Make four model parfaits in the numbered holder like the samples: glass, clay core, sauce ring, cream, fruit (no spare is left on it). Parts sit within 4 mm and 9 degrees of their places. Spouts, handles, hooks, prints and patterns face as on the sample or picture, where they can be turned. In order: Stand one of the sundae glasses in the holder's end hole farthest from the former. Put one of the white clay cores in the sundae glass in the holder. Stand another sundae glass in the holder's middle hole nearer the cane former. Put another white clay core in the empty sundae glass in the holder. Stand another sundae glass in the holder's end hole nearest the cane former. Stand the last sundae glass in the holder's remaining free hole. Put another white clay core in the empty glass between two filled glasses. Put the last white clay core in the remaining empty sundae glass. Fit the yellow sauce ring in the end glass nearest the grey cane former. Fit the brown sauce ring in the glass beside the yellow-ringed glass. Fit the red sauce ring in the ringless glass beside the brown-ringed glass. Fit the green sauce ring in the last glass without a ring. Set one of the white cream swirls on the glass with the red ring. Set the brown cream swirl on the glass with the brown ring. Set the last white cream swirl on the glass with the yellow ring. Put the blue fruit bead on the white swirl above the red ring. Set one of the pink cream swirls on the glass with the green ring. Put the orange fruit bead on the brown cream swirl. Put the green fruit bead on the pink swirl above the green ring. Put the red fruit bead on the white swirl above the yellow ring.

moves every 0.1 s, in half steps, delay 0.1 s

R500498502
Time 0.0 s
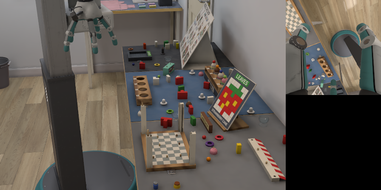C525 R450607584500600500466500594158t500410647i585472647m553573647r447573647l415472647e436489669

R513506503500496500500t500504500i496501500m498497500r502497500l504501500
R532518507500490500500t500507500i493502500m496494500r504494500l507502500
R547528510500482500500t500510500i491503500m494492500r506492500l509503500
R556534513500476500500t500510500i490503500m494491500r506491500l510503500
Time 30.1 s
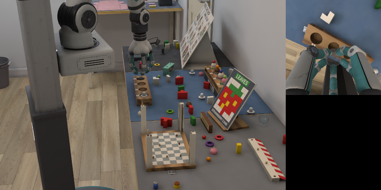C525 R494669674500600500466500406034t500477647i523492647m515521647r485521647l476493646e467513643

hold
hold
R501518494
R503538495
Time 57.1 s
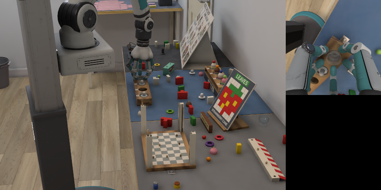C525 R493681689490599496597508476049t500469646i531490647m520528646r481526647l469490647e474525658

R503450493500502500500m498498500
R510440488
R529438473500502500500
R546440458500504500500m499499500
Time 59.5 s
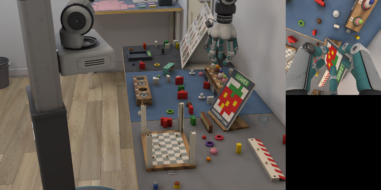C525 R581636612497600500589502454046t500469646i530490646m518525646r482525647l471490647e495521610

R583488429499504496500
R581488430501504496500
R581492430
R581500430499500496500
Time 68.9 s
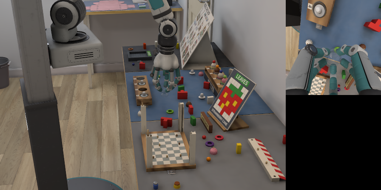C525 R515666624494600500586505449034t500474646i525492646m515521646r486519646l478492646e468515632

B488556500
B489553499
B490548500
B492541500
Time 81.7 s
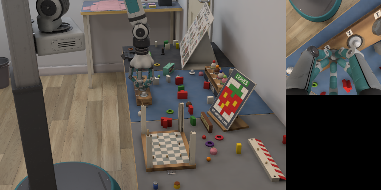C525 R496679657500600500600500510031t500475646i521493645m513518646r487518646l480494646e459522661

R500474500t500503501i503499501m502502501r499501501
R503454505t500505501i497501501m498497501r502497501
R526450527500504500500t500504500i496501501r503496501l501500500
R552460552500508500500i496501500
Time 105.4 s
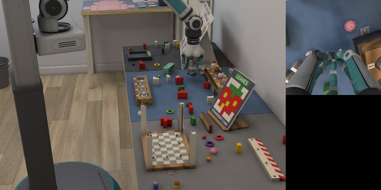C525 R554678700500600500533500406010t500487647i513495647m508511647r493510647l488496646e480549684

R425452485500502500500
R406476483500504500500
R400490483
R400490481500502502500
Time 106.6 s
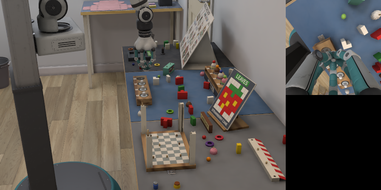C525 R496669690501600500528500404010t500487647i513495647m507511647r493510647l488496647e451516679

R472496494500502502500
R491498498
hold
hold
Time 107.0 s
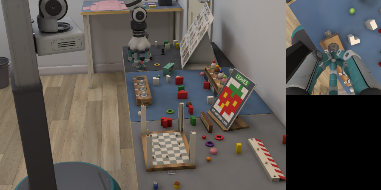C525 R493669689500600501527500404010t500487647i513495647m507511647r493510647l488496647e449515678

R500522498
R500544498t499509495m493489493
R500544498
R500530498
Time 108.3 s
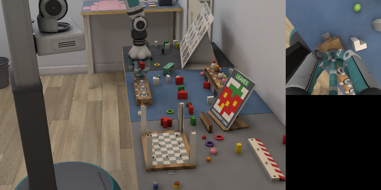C525 R493679689500600500527500404011t500486647i514495647m508511647r492510648l487496647e458521680

Rt500499500r499501500
Rt500499500i501500500m501501500l499500500
Rt500497500i503499500m502502500r498503500l497499500
Rt500492499i507498499m505506499r495508499l494498499
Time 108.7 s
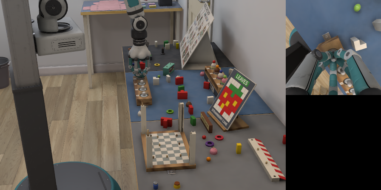C525 R493679689500600500527500404014t500485647i515495647m509512647r492511647l486495647e458521680

Rt500489499i510497499m506509499r493510499l492498500
Rt500489500i510497499m506509499r492511499
Rt500494500m505507500l495498501
Rt500501501i501500501m502502501r498502501
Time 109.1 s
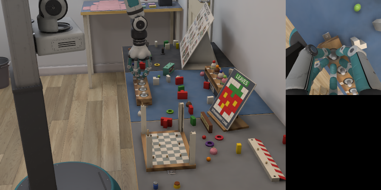C525 R493679689500600500527500404036t500474646i525492646m515521646r485521646l480494646e458521680

Ri497501501m499498501r501498501l497499501
Rr503497501
R500496498t500502500l499500500
R500478498l501500500
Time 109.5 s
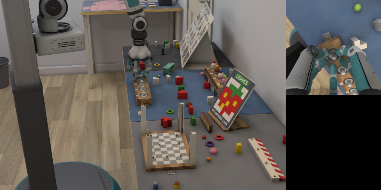C525 R493679689500600500527500404031t500477647i522493647m514519647r486519647l478493647e458521680

R500454498r501499500l501500500
R498442498r500499500
R498442498
R500462500
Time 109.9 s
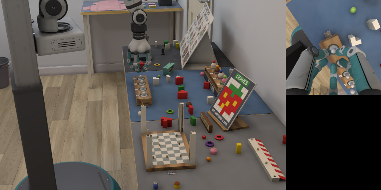C525 R492669689500600501527500404030t500477647i522493647m514519647r487519647l479493647e449515678

hold
R500498498
hold
hold
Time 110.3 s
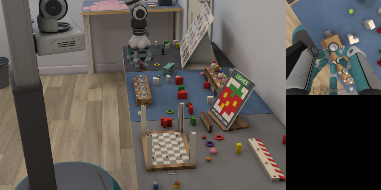C525 R493667689500600500527500404030t500477647i522493647m514519647r487518647l479493647e447514678

hold
Rt500498501i502499501m501501501r499501501l497499501
Rt500485505i514496504m508512505r491512505l486496504
Rt500463506i551484504m522531506r477531506l452484505
Rt500448502i571477494m528539503r469543502l422475489
Rt500450496i569478484m530541496r469543495l424475478
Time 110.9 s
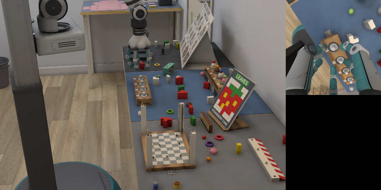C525 R493667689500600500527500404093t500444653i562480653m531543653r468543654l439480653e447514678

Rt500466494m522530493r479529493
Rt500482495
Ri512496491l491497493
Ri509497492l497499498
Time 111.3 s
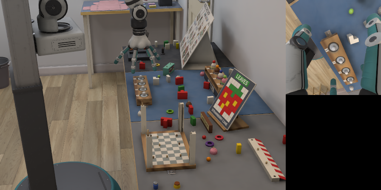C525 R493667689500600500527500404158t500410647i605466636m552572647r448572647l389464630e447514678

Ri508497494l499500499
R501500504t500506500m499498500r502498500
R503504516t500510500m496495500r504495500
R507508525498502500500t500512500m494492500r505493500
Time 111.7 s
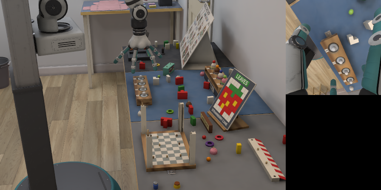C525 R493668691500600500527500404156t500415647i613463629m551571647r449570647l388464629e448514679

R511508530498504500500t500510500m494491500r506492500
R511508532500504500500t500507500m494491500r506492500
R513508540502504500500t500506500m494491500r506491500
R512508547502506500500t500505500m493491500r506491500
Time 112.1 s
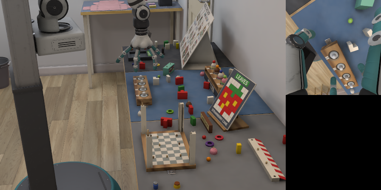C525 R496670700500600500523500403129t500427647i613463629m542558647r457558647l388464629e451517683

R514508548500506500500t500505500m493491500r506491500
R514506548500506500500t500506500m493491500r507491500
R515504550502506500500t500507500m493491500r507491500
R515502550502506498500t500508500m493491500r507491500
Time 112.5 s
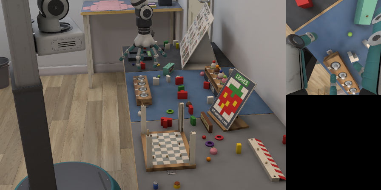C525 R499671710500600500519500402110t500433647i613463629m535549647r464549647l388464629e453520689

R515500550500506498500t500508500m493490500r507491500
R514500548500508500500t500508500m493490500r507491500
R514500548502508500500t500508499m493490497r507490498
R515500550502506500500t500508500m493490493r507490494
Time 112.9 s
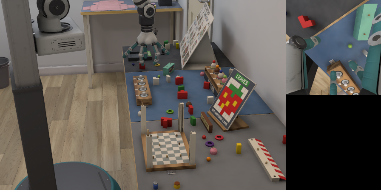C525 R503672721500600500514500401085t500443647i613463629m527538646r472539647l388464629e454523695

R515502550500506500500t500509500m493490490r507490490
R517502550500506500500t500510500m494491488r506491488
R514504548502506500500t500511496m495492492r506492491
R516506548502506500500t500511492m498497495r503497495
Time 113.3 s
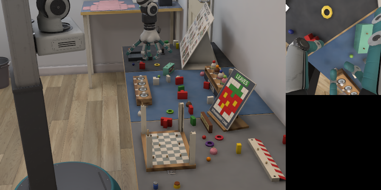C525 R506673732500600500509500400058t500455646i613463629m519526634r481527634l388464629e456527700

R514508548500506500500t500511489m498498499r502497498
R516508548500508500500t500511489
R516512544502506500500t500507496m499499500
R515514542502506500500t500501502i497501503m498497499r502497499l501500502
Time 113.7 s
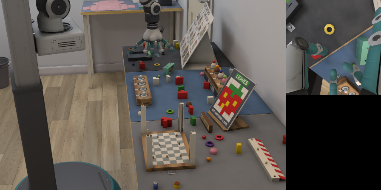C525 R510676744500600500504500400045t500469634i613463629m517524633r482524633l388464629e458533706

R517514543502506500500t500497502i499500500m500499500r501499500l499500500
R515512540t500501497i500500499
R511512530500502500500t500501497i501500499m500500499
R509510523500504498500t500504497i499500501m498498499r501498499l502501502
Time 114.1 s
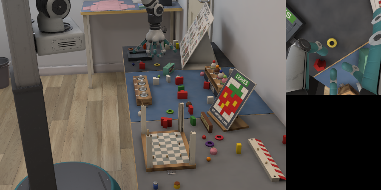C525 R513679751500600500501500400043t500468634i612464629m517523632r483523632l387463629e460538711

R508510519t500502499i501500500m500501500r500501500l501500500
R505508515502502500500t500500499m500500501r500500499
Rt500501498i498501502m499499499r501499499l502500501
Rt500501500i500500499m501501501r499501501l499499499
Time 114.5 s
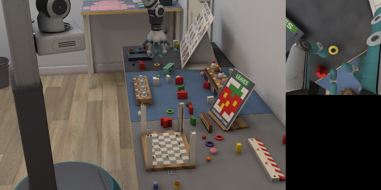C525 R514681755500600500499500400042t500469632i612464630m516522632r484523632l389464630e461541713

Ri500500499m501501500r499501501
Ri502499498r499501501
hold
hold
R502496498
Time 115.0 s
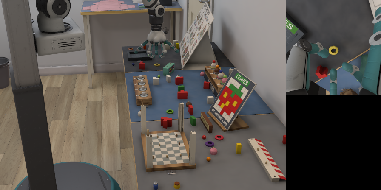C525 R514680755500600500500500400042t500471633i613463629m517523632r483523633l387463629e461541713

hold
R499498496
hold
hold
R498520498
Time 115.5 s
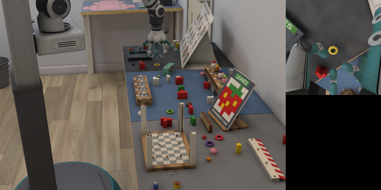C525 R515680755500600500500500400042t500471633i613463629m517523632r483523633l387463629e461541713

R498542498
R498556498
R498552498
R497540497
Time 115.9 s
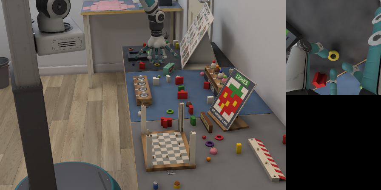C525 R514691755500600500500500400042t500471633i613463629m517523632r483523633l387463629e464548715

R500522498
R500508498
hold
hold
Rt500504500m498498500r502497500
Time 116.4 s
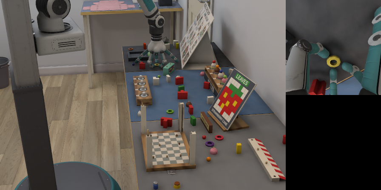C525 R514694755500600500500500400042t500471632i613463629m517523632r483523632l387463629e465551716

Rt500505500m497496500r503496500
Rt500505500
Rt500504500m497496500r503496500
Rt500504500m497496500r503496500
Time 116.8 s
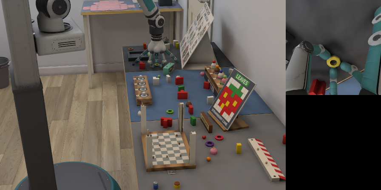C525 R514694755500600500500500400032t500476632i613463629m514520632r486519632l387463629e465551716

hold
Rt500499500m499499500r503496500
Rt500500499r500500499
Rt500503498i495502504m499498498r501498498l504502504
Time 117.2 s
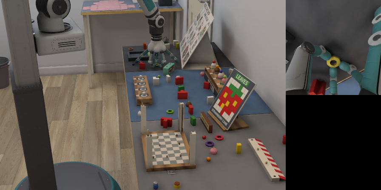C525 R514694755500600500500500400028t500477632i613463629m513518632r488517632l388463629e465551716

Ri494502505r500499499l506502505
Ri494502505m499498499l506502505
Ri494502505r501498499l506502505
Ri494502505l506502505
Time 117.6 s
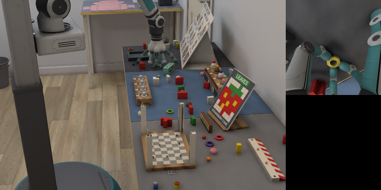C525 R514694755500600500500500400027t500478632i608465633m513518632r488517632l392465633e465551716

Ri494502505l506502505
hold
R497490497i494502504l506502505
R497468497
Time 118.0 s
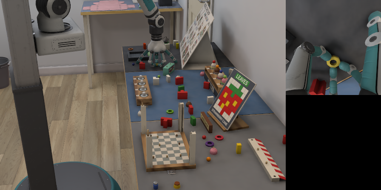C525 R514693755500600500499500400027t500479632i603467637m513517632r488517632l397466637e465550716

R494446483i494502504l506502504
R487430460i493502504l502501501
R479434433
R471452414i495502503m498498499l502501501
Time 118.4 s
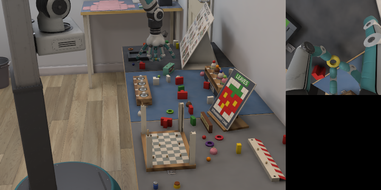C525 R511680745500600500500500400027t500479632i596469642m513517632r488517632l400468640e461538709

R466470401i497501502l504501502
R466476399
R466480399l504501502
R466482399
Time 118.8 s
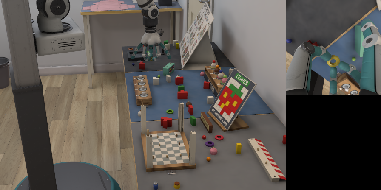C525 R505675726500600501500501400026t500479632i594470643m512517632r488517632l404469642e457527698

R466484397
R466486397
R466490399
R466492401
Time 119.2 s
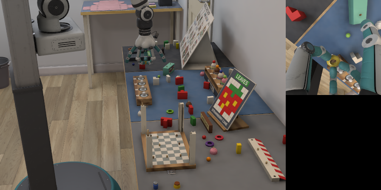C525 R498673704500600501500501400026t500479632i593470643m512517632r488517632l406469642e454520687

R471492412
R477494433
R485498458
R494498481
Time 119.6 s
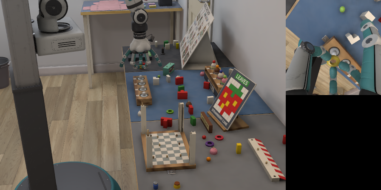C525 R493672689500600500499500400026t500479632i593470643m512517632r488517632l406469642e452517679

hold
hold
hold
R498516498
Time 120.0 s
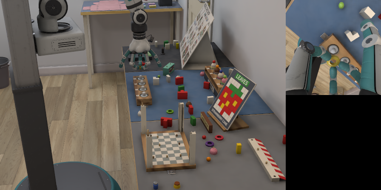C525 R493672689500600500500500400026t500479632i593470643m512517632r488517632l406469642e451517679

R500534498
R500540498
R500536498
R498526498
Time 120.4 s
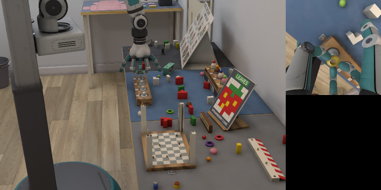C525 R493680689500600500500500400026t500479632i593470643m512517632r488517632l406469642e458522680

R498516498
R500510498
R498508498
hold
